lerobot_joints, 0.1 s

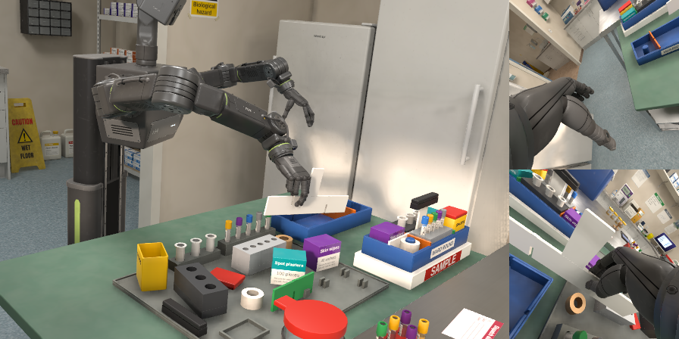R joints 108 35 -120 99 57 -75 105, 605 -199 127, 9 -5 -99, 84 -53 10, 0, tips 12 33 103, 20 44 105, 5 44 106, -9 36 47, -18 36 43. L joints 132 87 -117 123 78 -72 37, 456 359 229, 0 0 -100, -100 0 0, 81, tips 13 10 103, 18 -89 104, 3 -90 105, -11 -90 102, -24 -88 86. Torso joints 725. Base. Camera 856 -1456 552, -27 92 -27, 95 31 9
{"right_j1.pos": 107.9, "right_j2.pos": 34.9, "right_j3.pos": -120.0, "right_j4.pos": 98.6, "right_j5.pos": 57.4, "right_j6.pos": -74.5, "right_j7.pos": 104.7, "right_grip.pos": 0, "right_thumb_x.pos": 12.5, "right_thumb_y.pos": 32.8, "right_thumb_z.pos": 103.4, "right_index_x.pos": 19.6, "right_index_y.pos": 44.0, "right_index_z.pos": 105.3, "right_middle_x.pos": 5.3, "right_middle_y.pos": 43.6, "right_middle_z.pos": 105.6, "right_ring_x.pos": -8.6, "right_ring_y.pos": 35.7, "right_ring_z.pos": 46.8, "right_little_x.pos": -18.4, "right_little_y.pos": 35.5, "right_little_z.pos": 42.9, "left_j1.pos": 132.0, "left_j2.pos": 87.0, "left_j3.pos": -116.7, "left_j4.pos": 122.6, "left_j5.pos": 78.1, "left_j6.pos": -71.7, "left_j7.pos": 37.5, "left_grip.pos": 100, "left_thumb_x.pos": 12.6, "left_thumb_y.pos": 10.4, "left_thumb_z.pos": 103.3, "left_index_x.pos": 17.7, "left_index_y.pos": -89.1, "left_index_z.pos": 104.2, "left_middle_x.pos": 3.4, "left_middle_y.pos": -89.6, "left_middle_z.pos": 105.2, "left_ring_x.pos": -10.5, "left_ring_y.pos": -90.1, "left_ring_z.pos": 102.1, "left_little_x.pos": -23.7, "left_little_y.pos": -87.9, "left_little_z.pos": 85.7, "t1.pos": 724.8, "forward.pos": 0.0, "left.pos": 0.0, "turn_left.pos": 0.0}

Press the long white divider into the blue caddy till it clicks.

{"right_j1.pos": 107.8, "right_j2.pos": 32.0, "right_j3.pos": -120.0, "right_j4.pos": 97.5, "right_j5.pos": 58.3, "right_j6.pos": -74.7, "right_j7.pos": 106.2, "right_grip.pos": 0, "right_thumb_x.pos": 16.9, "right_thumb_y.pos": 66.8, "right_thumb_z.pos": 82.4, "right_index_x.pos": 14.5, "right_index_y.pos": 22.9, "right_index_z.pos": 93.3, "right_middle_x.pos": 3.0, "right_middle_y.pos": 24.2, "right_middle_z.pos": 91.7, "right_ring_x.pos": -8.9, "right_ring_y.pos": 35.0, "right_ring_z.pos": 47.1, "right_little_x.pos": -18.1, "right_little_y.pos": 35.6, "right_little_z.pos": 43.0, "left_j1.pos": 132.0, "left_j2.pos": 87.0, "left_j3.pos": -116.8, "left_j4.pos": 122.6, "left_j5.pos": 78.1, "left_j6.pos": -71.6, "left_j7.pos": 37.4, "left_grip.pos": 100, "left_thumb_x.pos": 12.6, "left_thumb_y.pos": 10.4, "left_thumb_z.pos": 103.3, "left_index_x.pos": 17.7, "left_index_y.pos": -89.1, "left_index_z.pos": 104.2, "left_middle_x.pos": 3.4, "left_middle_y.pos": -89.6, "left_middle_z.pos": 105.2, "left_ring_x.pos": -10.5, "left_ring_y.pos": -90.1, "left_ring_z.pos": 102.1, "left_little_x.pos": -23.7, "left_little_y.pos": -87.9, "left_little_z.pos": 85.7, "t1.pos": 725.1, "forward.pos": 0.0, "left.pos": -0.1, "turn_left.pos": 0.0}
